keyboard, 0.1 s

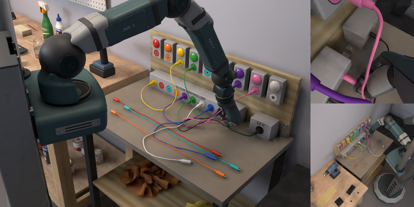R 270 761 1161, -17 79 59, 58 57 -58, 0, tips 15 39 124, 16 55 125, 7 44 65. Base. Camera 1656, 0 51 86, 100 1 0

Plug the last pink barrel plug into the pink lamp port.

> d1 w1 index 1 -1 -1 middle 0 0 -1
